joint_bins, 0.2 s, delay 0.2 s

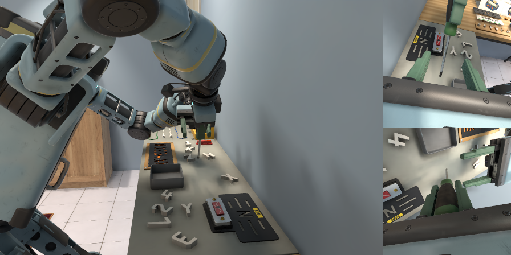R joints -12 131 40 124 -43 34 44, 439 -138 192, 10 61 -79, 5 79 61, 29. L joints 76 22 -44 107 -87 67 -38, 452 -50 160, -13 -90 -41, -99 15 -1, 60. Torso joints 378. Base. Camera 235 -927 381, 22 95 -22, 97 -23 -1

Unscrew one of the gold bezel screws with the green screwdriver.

142 130 119 116 118 167 118 0 139 104 109 107 108 130 138 140 128 128 128 128
